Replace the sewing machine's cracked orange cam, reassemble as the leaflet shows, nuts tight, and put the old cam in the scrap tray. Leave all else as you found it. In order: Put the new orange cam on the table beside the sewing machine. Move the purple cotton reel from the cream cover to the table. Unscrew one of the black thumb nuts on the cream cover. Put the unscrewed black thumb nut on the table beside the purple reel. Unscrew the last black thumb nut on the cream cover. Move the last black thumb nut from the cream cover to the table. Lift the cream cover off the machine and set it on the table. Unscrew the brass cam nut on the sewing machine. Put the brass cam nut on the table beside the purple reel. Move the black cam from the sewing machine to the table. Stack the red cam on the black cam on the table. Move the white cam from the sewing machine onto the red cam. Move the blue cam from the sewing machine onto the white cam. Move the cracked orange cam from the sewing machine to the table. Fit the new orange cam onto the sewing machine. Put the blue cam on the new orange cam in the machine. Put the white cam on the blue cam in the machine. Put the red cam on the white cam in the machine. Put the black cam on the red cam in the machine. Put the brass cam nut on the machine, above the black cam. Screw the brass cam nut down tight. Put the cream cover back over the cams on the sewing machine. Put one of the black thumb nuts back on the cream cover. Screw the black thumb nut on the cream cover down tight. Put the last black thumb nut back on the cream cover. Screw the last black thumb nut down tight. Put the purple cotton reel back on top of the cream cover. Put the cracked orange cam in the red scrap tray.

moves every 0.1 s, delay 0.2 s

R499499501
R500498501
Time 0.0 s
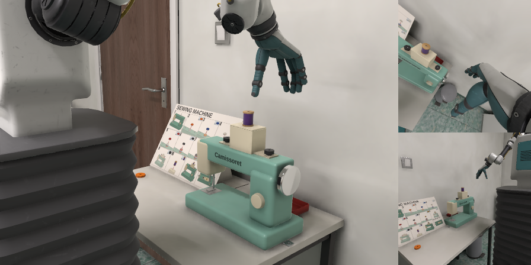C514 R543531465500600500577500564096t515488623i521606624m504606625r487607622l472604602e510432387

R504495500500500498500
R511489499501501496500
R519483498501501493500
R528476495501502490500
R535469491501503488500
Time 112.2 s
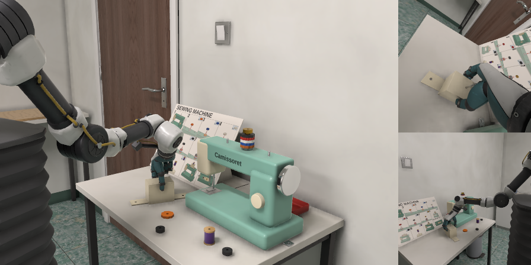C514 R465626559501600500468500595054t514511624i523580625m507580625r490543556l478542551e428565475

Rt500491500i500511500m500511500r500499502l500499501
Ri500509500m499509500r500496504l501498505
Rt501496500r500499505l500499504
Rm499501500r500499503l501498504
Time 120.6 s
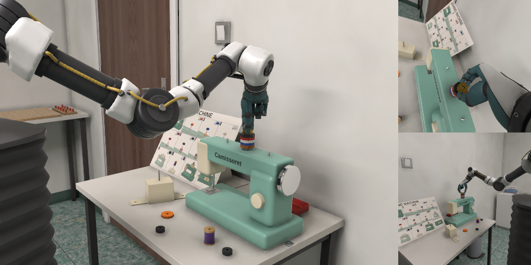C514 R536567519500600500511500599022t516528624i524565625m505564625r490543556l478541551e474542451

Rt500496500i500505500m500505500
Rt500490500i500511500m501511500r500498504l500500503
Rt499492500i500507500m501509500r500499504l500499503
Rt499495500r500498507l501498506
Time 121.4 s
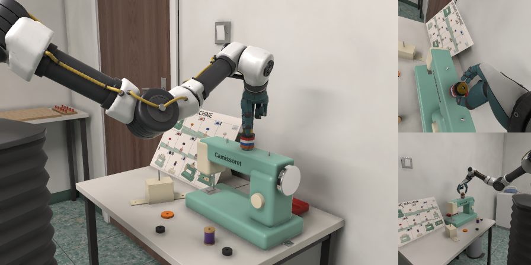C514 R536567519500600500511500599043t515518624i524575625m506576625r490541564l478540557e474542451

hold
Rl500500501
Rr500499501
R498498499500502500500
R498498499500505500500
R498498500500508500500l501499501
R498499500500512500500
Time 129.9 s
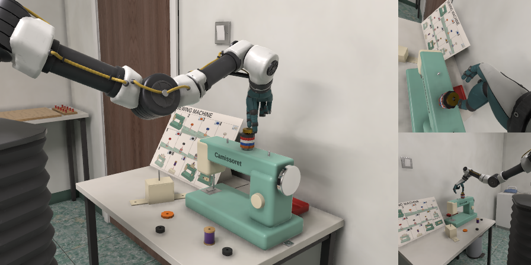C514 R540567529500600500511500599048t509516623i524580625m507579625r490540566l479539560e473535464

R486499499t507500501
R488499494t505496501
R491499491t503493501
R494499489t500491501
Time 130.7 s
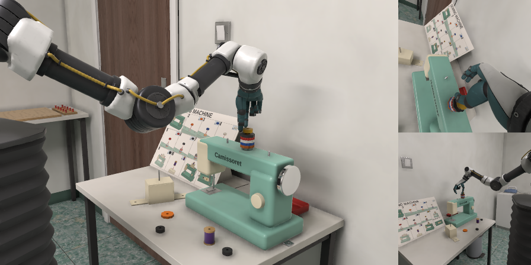C514 R533567526500600500511500599044t523520624i524580625m507579625r490540566l479539560e472542458

R512499497t489492500
R511498504t489499499
R507497509t494504499
R503497511t498505500
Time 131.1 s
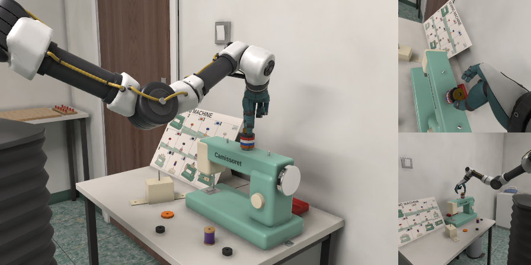C514 R539567524500600500511500599058t512506624i524580625m507579625r490540566l479539560e473538459

R498497510t501507500
R493497510t503507500
R490497508t506507500
R487498506t509507501
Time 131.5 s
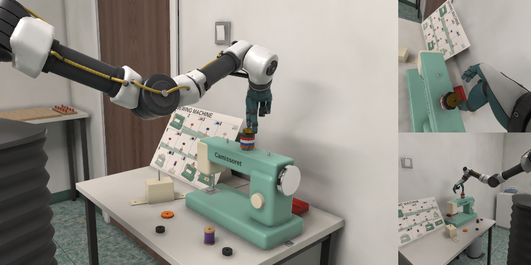C514 R540567529500600500511500599055t506509623i524580625m507579625r490540566l479539560e473535464

R485499501t512506501
R484499496t515502502
R486500491t515496502
R491501486t512491501
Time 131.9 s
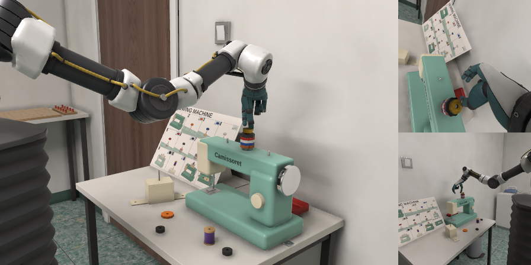C514 R536566531501600500510500599040t511524623i524580625m507579625r490540566l479539560e471538463

R499500485t505491501
R504499487t500492500
R507499491t496494500
R509499494t494495500
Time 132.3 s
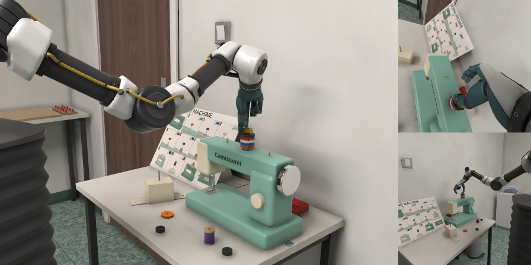C514 R534567526500600500511500599049t525516625i524580625m507579625r490540566l479539560e472541458

R511498499t492498500
R510497503t490502500
R508497507t489506500
R505497511t489510500
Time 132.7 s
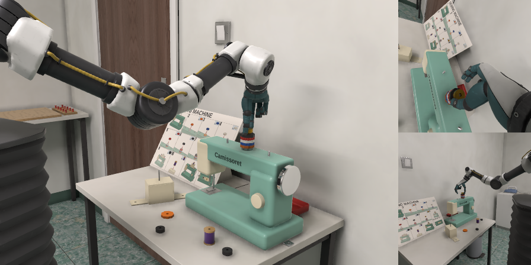C514 R539567525500600500511500599061t520504624i524580625m507579625r490540566l479539560e473538459

R499497514t493513500
R493498513t497514500
R489498509t503512500
R487497504t505506500
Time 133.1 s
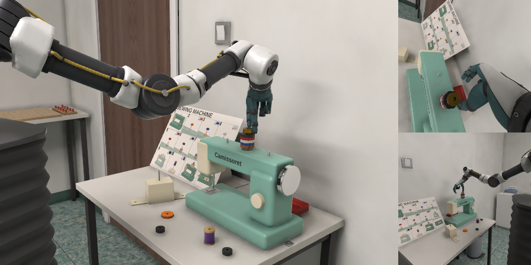C514 R540567529500600500511500599051t508514624i524580625m507579625r490540566l479539560e473535464

R486498500t508503500
R486499495t509498501
R489500491t508494501
R493500487t507490502
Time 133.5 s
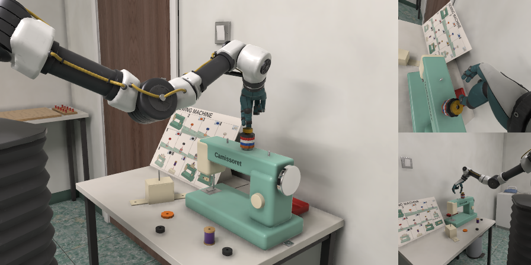C514 R535566530501600500510500599039t511526623i524580625m507579625r490540566l479539560e471539463

R498501485t505487501
R503501485t501485501
R508500488t496484501
R511499492t492486501
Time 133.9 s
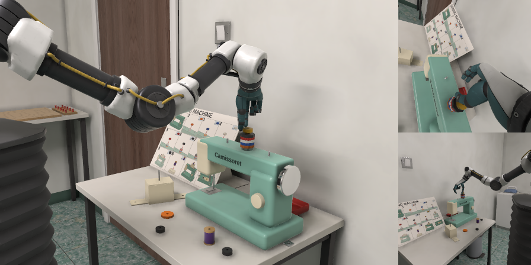C514 R534567526500600500511500599047t524517624i524580625m507579625r490540566l479539560e472541458

R510499496t490492500
R505498499t489499500
Rt492503500
Rt495505500
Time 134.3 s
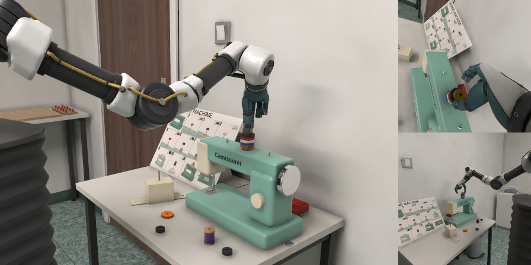C514 R538567524500600500511500599059t516505624i524580625m507579625r490540566l479539560e473539458

Rt498507500
Rt500508500
Rt501509500
Rt502510500
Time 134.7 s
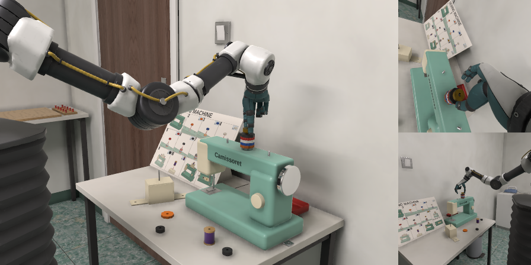C514 R537567524500600500511500599057t511507624i524580625m507579625r490540566l479539560e473539458

Rt503511500
Rt503511499
Rt504512499
Rt504513499
R500498503t504513499
R504497507t504514499
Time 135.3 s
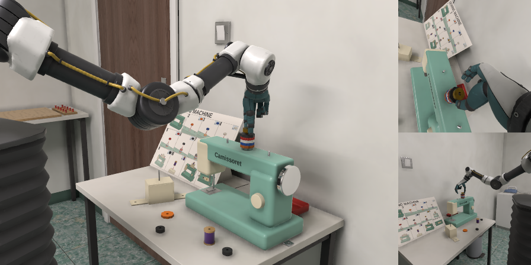C514 R538567523500600500511500599054t513510624i524580625m507579625r490540566l479539560e473539458

R504497511t504515499
R502497513
R498497514t506515499
R492497514t508513499
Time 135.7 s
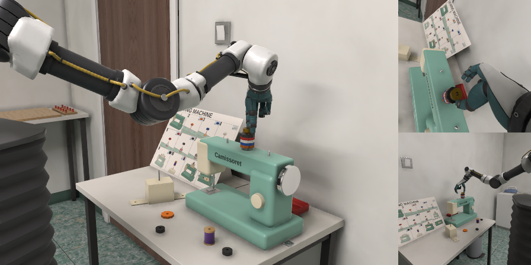C514 R540567525500600500511500599052t511512624i524580625m507579625r490540566l479539560e474535462

R488498510
R486498504t507500500
R487498498t502495501
R489498495t498490501
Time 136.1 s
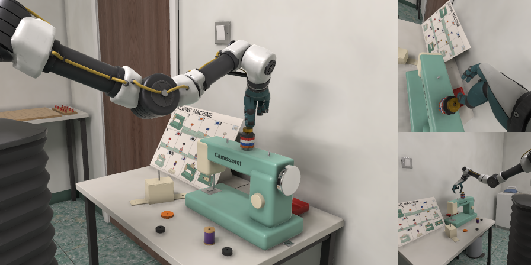C514 R538567531500600500510500599038t518526623i524580625m507579625r490540566l479539560e472537464

R492499492t496489501
R495499489t495488501
R499500486t495486501
R503500485t494484501
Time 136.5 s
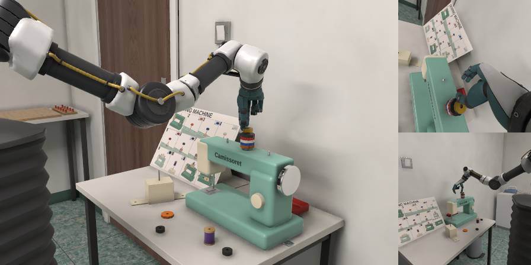C514 R533566529500600501511499599040t519524623i524580625m507579625r490540566l479539560e471541460

R508500487t491483501
R512499491t489486500
R514498497t487493499
R511498504t492500499
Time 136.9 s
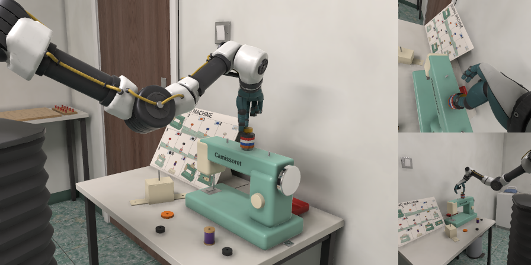C514 R535567525500600500511500599056t520508625i524580625m507579625r490540566l479539560e473540457

R506498508t500505500
R502497510t505508500
R498496510t506508500
R493497510t507508500
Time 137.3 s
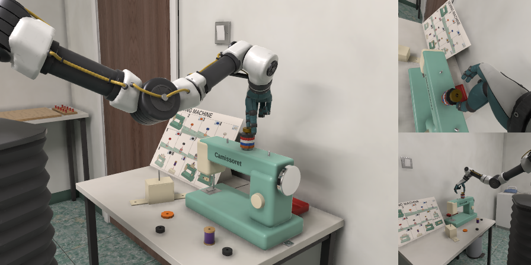C514 R540567527500600500511500599057t509508624i524580625m507579625r490540566l479539560e474535462

R489498509t508509501
R485497507t511509501
R483498503t514508501
R483500497t516503501
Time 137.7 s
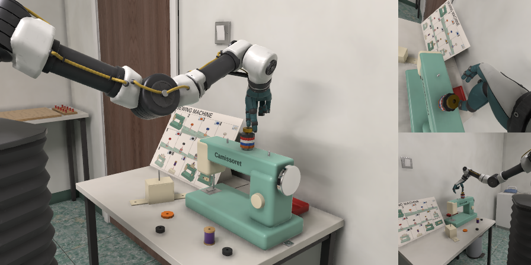C514 R539566529501600500510500599051t506513623i524580625m507579625r490540566l479539560e472536464

R487500490t513495501
R493499486t506493501
R499499487t500494501
R503500489t497494500
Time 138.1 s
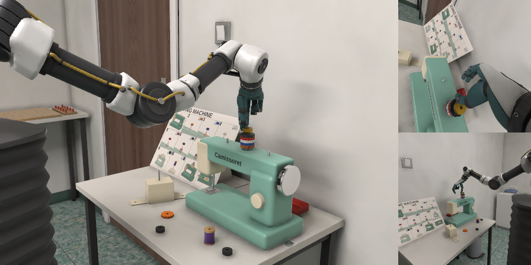C514 R533566529501600500510500599044t523521624i524580625m507579625r490540566l479539560e471541459

R507499492t494495500
R509498495t492496500
R511497499t490498500
R511497503t488502500
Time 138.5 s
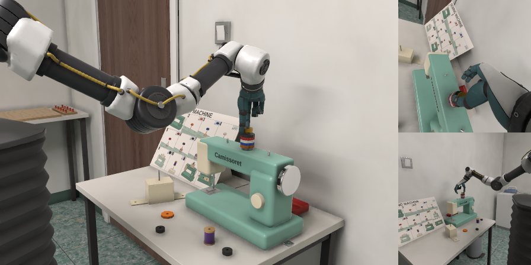C514 R535567525500600500511500599052t526512624i524580625m507579625r490540566l479539560e473540457

R509497508t487507499
R504497512t490510499
R498497514t496511499
R493497513t500509500
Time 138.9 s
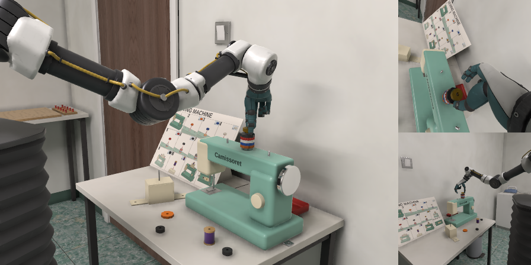C514 R540567525500600500511500599056t511508624i524580625m507579625r490540566l479539560e474535462

R489497509t504507500
R487497504t505502501
R486498499t508500501
R487499495t509496501
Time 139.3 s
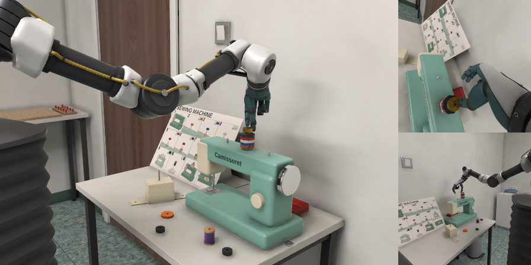C514 R538566530500600500511500599045t507519623i524580625m507579625r490540566l479539560e472536464

R489500491t510492502
R492500488t508488502
R497501485t505485502
R503501485t500484501
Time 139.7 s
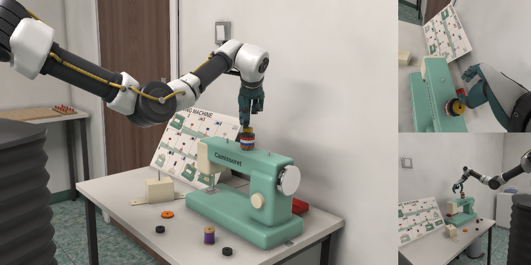C514 R534566529501600500510499599039t517525623i524580625m507579625r490540566l479539560e471541460

R508500488t496485500
R511499494t493491500
R511498500t493497500
R509497505t494502500
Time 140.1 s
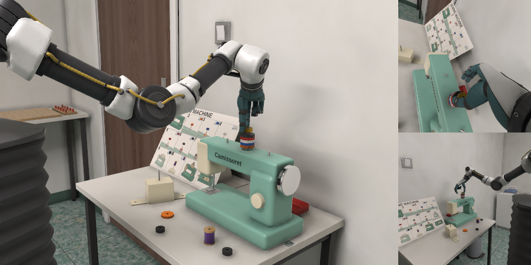C514 R536566524500600500511500599057t521508625i524580625m507579625r490540566l479539560e473540457

R505497508t495505500
R502497510t497508500
R498497511t500510500
R494497511t503511500
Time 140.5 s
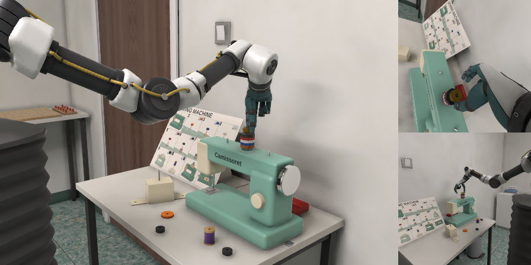C514 R540566526500600500511500599060t512504624i524580625m507579625r490540566l479539560e474535462

R489498509t506511500
R486498506t509510500
R484499501t512508500
R484499496t513502501
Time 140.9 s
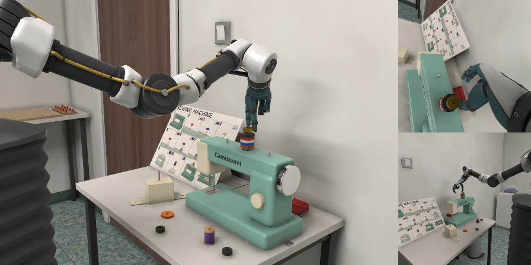C514 R539566530501600500510500599050t506515623i524580625m507579625r490540566l479539560e472536464

R487500491t512496501
R493500487t507493501
R497500488t502492501
Rt498491501
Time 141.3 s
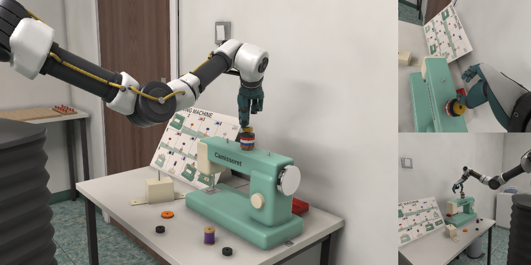C514 R534566529500600500510500599042t521522623i524580625m507579625r490540566l479539560e471541460

Rt495492501
Rt493492500
Rt492493500
Rt491494500
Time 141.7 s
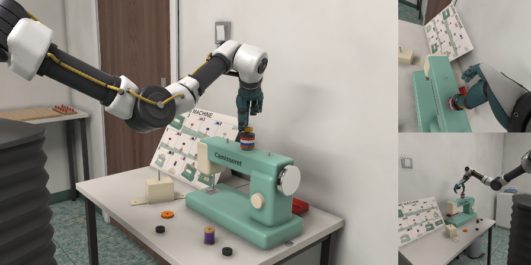C514 R533566527500600500511500599048t523516624i524580625m507579625r490540566l479539560e472541459

Rt490496500
R503498495t490497500
R506498492t489499500
R509498491t488500499
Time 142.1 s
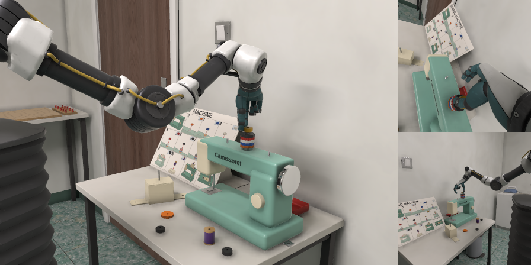C514 R533566527500600500511500599053t520511625i524580625m507579625r490540566l479539560e472541458

R511498494t488504499
R511497500t490507499
R509497506t496508499
R505497509t501507500
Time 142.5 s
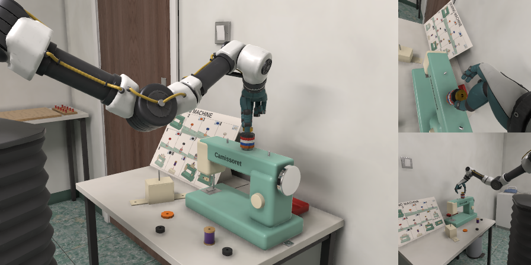C514 R537566524500600500511500599056t509508624i524580625m507579625r490540566l479539560e473538458

R501497510t504506500
R497497510t505504501
R493498509t507503501
R490498506t508501501
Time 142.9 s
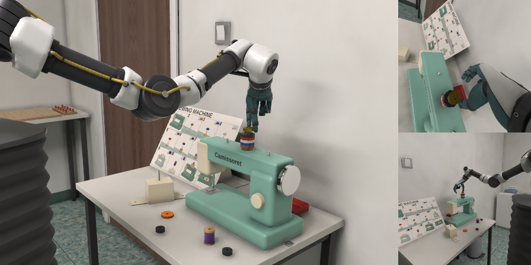C514 R540566528500600500511500599049t507516624i524580625m507579625r490540566l479539560e473534464

R486498504t509501501
R485499500t511498501
R485500494t511495501
R489500489t510491501
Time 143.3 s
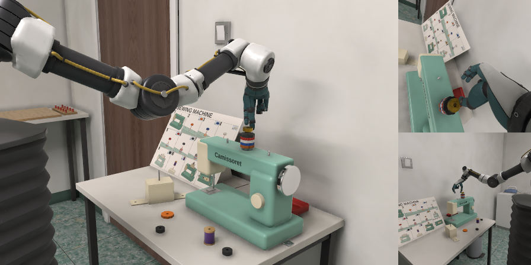C514 R537565531501600500510500599042t509522624i524580625m507579625r490540566l479539560e472537464

R494501486t506489500
R500500486t501489500
R505499487t497491500
R508499491t495493500
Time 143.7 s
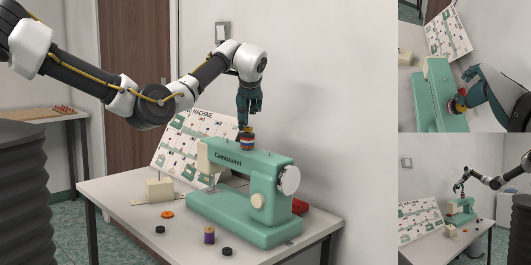C514 R534566527500600500511500599048t523516624i524580625m507579625r490540566l479539560e472541458

R509498495t493497500
R509497500t492502500
R509497504t493505500
R502498501t495508500
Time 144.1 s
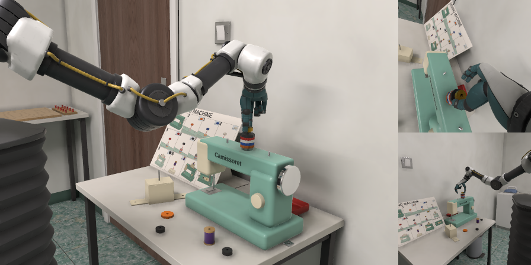C514 R538566524500600500511500599059t517506624i524580625m507579625r490540566l479539560e473539458

R494498492t498509500
R490497484t501509500
R489497482t503507500
R492498487t503503500
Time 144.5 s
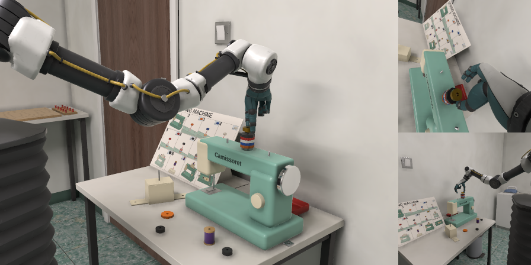C514 R538566523500600500511500599053t511512624i524580625m507579625r490540566l479539560e474540455

R495499494t502500500
Rt501498500
hold
hold
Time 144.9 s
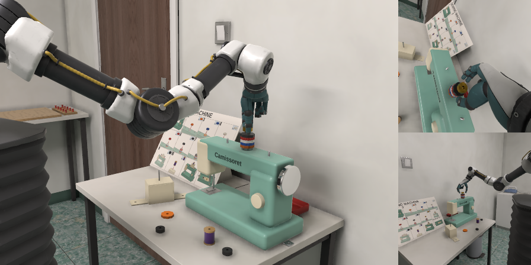C514 R536566519500600500511500599048t514516624i524580625m507579625r490540566l479539560e474542451

hold
hold
hold
R499498499
hold
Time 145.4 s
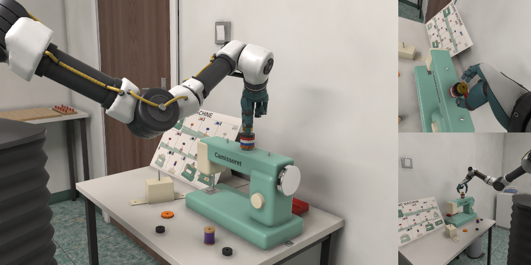C514 R536566519500600500511500599050t514514624i524580625m507579625r490540566l479539560e474542451

R499498499
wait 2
Rt501502500i500498500m500498500
Rt501505500i500495500m500496500
Rm500496500
Rt500504500i500495500m500496500
Rt500504500i500495500m500496500
Ri500495500m500496500
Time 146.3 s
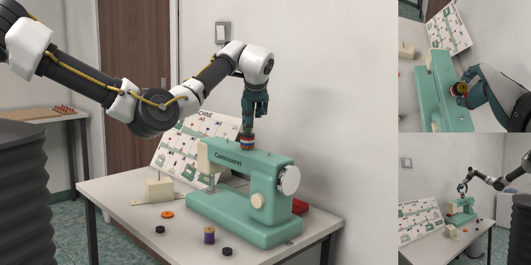C514 R536566518500600500511500599042t515519624i524575625m507575625r490540566l479539560e474542450

Rt500503500i500495500m500496500
Rt500503500i500495500m500496500
Rt500503500i500495500m500496500
Rt500503500i500495500m500496500
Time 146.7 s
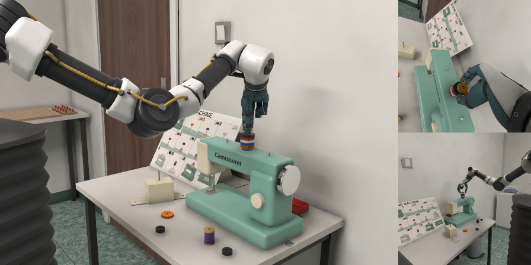C514 R536566518500600500511500599033t515522624i524569625m507570625r490540566l479539560e474542450

Rt500503500i499500500m500496500
Rt500504500m500496500
Rm499500500
Rt500506499i500495499m499497499
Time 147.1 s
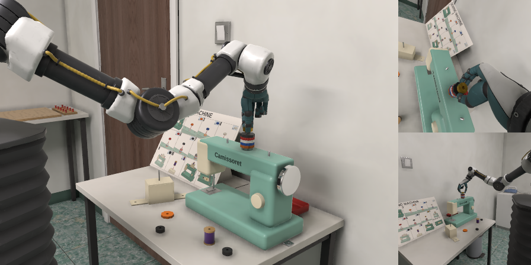C514 R536566519500600500511500599026t515525624i524567626m507566625r490540566l479539560e474542450

R498498499t501516495i499489497m499492496r500500497l500500498
Rt502525491i498484495m500487494l501500497
Rt501519494i498488497m500490496
Ri498488497m500490497r500500497l501501497
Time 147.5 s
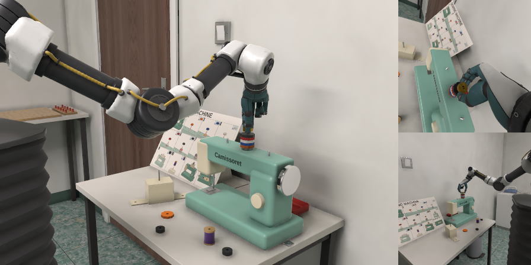C514 R536566519500600500511500599022t516528624i524566625m506565624r490540564l478539559e474542450

hold
Rr500500497l500500498
Rr500500497l500500498
hold
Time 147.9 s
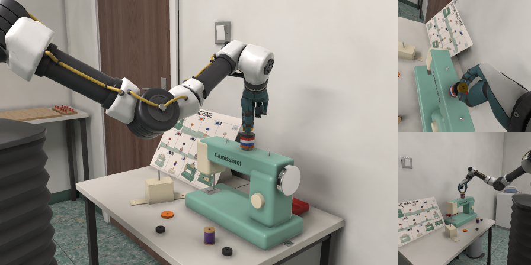C514 R536566519500600500511500599021t515528624i523565625m506565625r490540561l479540555e474542450

Rr500501497l500501498
R498497499
R498496499
R499495499r499501499l500501498
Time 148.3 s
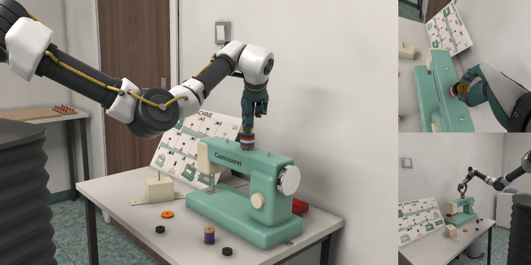C514 R536566519500600500511500599021t515528624i523565626m506565625r491541558l479540553e474542450

R499494499t501520494i499487496
R498494499t501519494i499488496r499501499
Rr500501499
hold
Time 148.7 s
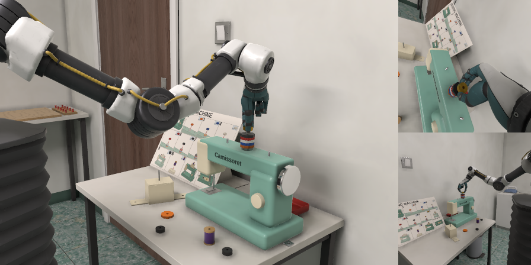C514 R536565518500600500511500599021t515528624i524565625m506565625r490542557l478541551e474542450

Rt502520494
Rt502519494
Rr500501500
R498497500t502518495
R498493499t502517495i498490497m500491497
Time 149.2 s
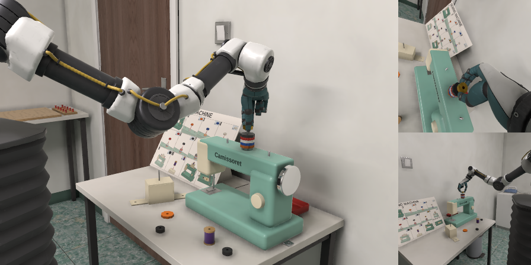C514 R536564518500600500511500599021t515528624i525565625m506565625r490543556l478542551e474542450

R498489499t502513497i498492498m500493498
R496487499500501500500t502512497i498493498m500495498
R493488498500502500500t502511497
R483493494500504500500t501512497
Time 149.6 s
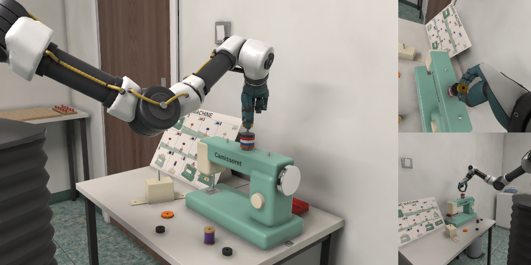C514 R536561518500600500511500599022t515527624i524565625m506564625r490543556l478542551e475541450

R471499489500508500500t501513496
R461512486500511500500t501515496i499492498m500494498
R458524486500514500500t501514496
R462535488500515500500
